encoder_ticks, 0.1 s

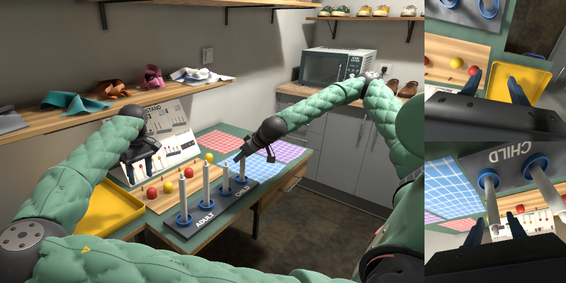R joints 120 53 -115 134 -119 72 -94, 683 -193 130, 64 0 -77, 0 100 0, 49. L joints 105 42 -95 96 -78 93 -126, 816 189 158, 0 0 -100, 0 100 0, 57. Torso joints 476. Base. Camera 114 603 645, 61 -67 -42, -74 -67 0
3416,2656,743,3572,699,2864,984,49,3245,2520,964,3139,1156,3108,614,57,476,0,0,2048

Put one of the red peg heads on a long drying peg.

3446,2656,753,3566,740,2870,965,50,3226,2488,957,3115,1141,3086,619,57,476,0,0,2048
